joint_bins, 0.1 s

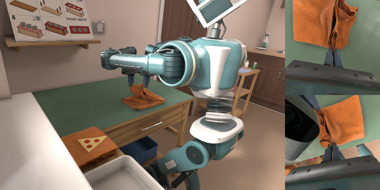R joints 93 2 -94 101 86 -85 107, 358 86 135, 11 4 -99, -13 -99 -5, 4. L joints 84 24 -88 82 91 -94 -123, 484 98 100, -14 3 -99, 3 100 3, 5. Torso joints 352. Base. Camera -417 781 516, 69 -60 -39, -63 -77 7

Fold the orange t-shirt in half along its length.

130 123 126 122 129 124 129 0 125 131 130 126 131 130 123 14 128 128 128 128
